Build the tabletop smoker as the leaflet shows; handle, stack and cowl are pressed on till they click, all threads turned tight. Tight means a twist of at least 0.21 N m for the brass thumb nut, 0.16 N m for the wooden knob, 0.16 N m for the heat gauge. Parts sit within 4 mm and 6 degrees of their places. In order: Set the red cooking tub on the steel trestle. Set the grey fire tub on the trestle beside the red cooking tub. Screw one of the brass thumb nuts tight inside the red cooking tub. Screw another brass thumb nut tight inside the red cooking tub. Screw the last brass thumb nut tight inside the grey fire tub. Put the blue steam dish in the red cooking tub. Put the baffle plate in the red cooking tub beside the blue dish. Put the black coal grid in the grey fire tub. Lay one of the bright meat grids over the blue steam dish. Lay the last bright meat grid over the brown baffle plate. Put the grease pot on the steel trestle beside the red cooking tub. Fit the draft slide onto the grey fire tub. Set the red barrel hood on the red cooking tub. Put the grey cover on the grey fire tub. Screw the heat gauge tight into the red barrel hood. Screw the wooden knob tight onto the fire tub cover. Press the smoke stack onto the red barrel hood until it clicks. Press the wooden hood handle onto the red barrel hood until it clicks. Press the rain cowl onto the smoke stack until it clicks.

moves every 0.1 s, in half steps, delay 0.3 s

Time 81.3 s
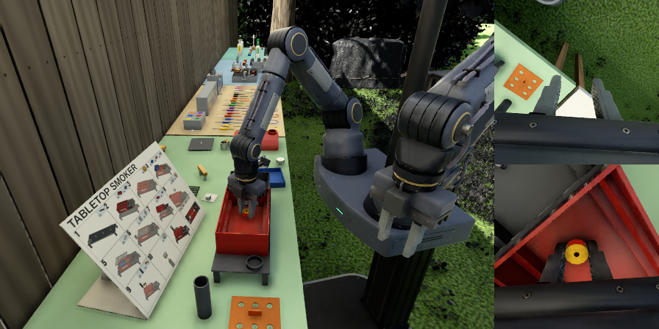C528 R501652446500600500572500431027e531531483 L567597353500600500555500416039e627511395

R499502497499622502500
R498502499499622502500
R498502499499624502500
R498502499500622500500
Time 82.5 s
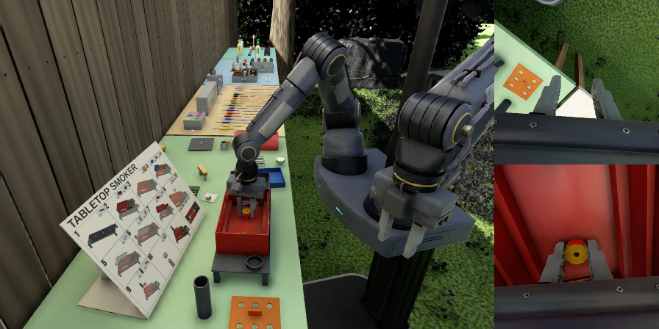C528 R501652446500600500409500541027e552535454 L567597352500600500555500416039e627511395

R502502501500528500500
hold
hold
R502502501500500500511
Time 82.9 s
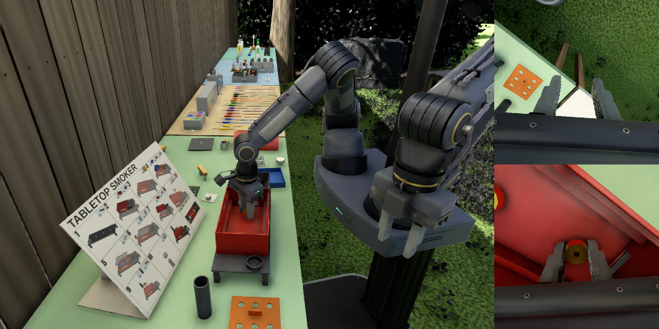C528 R501652446500600500444500583027e557539449 L567597352500600500555500416039e627511395

hold
hold
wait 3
R501498503500492500500
R502496501500450500500
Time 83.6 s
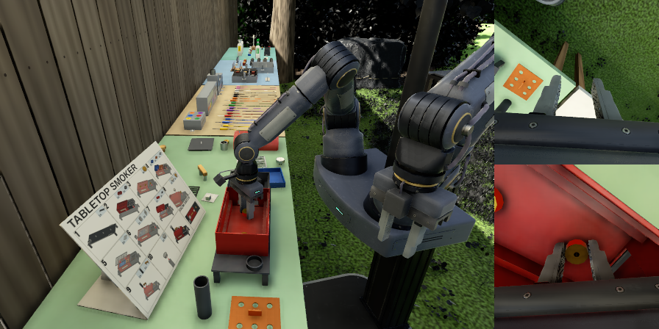C528 R501652446500600500444500583036e557539449 L567597352500600500555500416039e627511395

R502496501500406500500
R501498503500386500500
R501500503500382500500
R502498501500380500500
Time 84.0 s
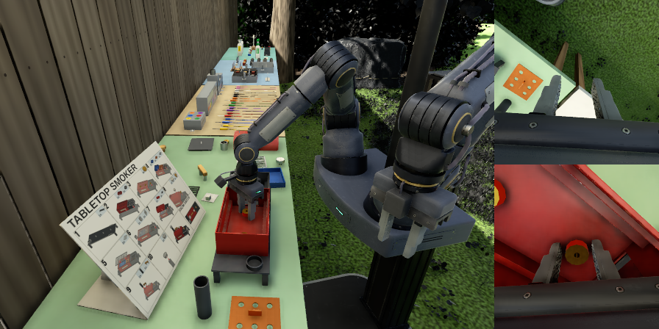C528 R501652445500600500432500573038e556538450 L567597352500600500555500416039e627511395

R502498501498380499500
R501498503498380499500
R501498503500382500500
R502498501499380502500
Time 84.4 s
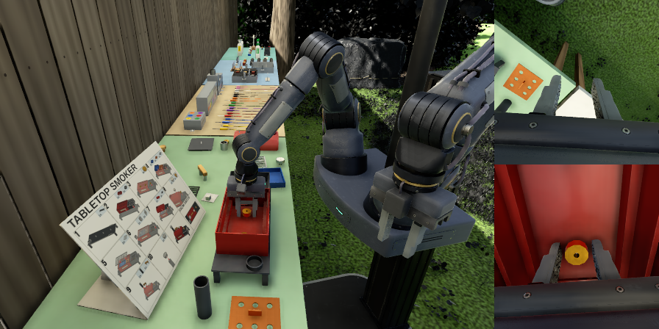C528 R501652445500600500400500494038e549533459 L567597352500600500555500416039e627511395

R502500501500382500500
R501500503500380500500
R501498503500382500500
R502498504500382500500
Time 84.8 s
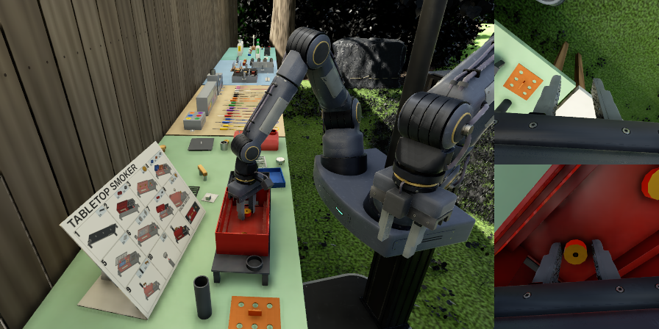C528 R501652445500600500442500418038e542531468 L567597352500600500555500416039e627511395

R502498501500382500500e473504533
R502500501500382500500
R502500501500380500500
R501498503500382500500
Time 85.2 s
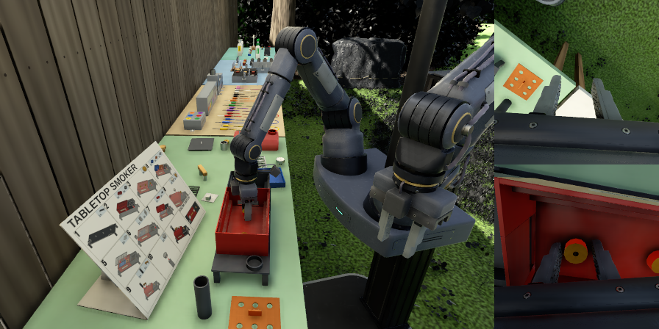C528 R501652445500600500528500404038e535531477 L567597352500600500555500416039e627511395

R501498503500382500500
R501500503500382500500
R502500501500380500500
R502500501500382500500
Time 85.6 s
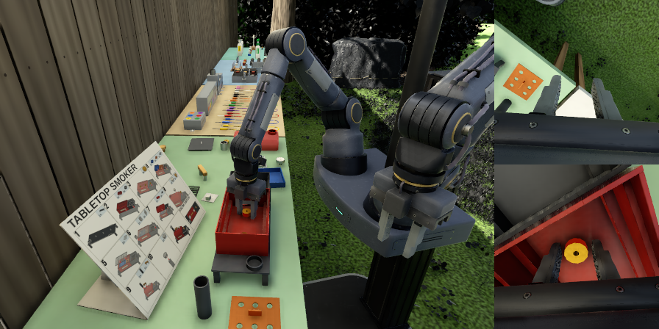C528 R501652445500600500593500462038e529532485 L567597353500600500555500416039e627511395

R503498502500380500500
R501498503500380500500
R501500503500380500500
R502500501500382500500
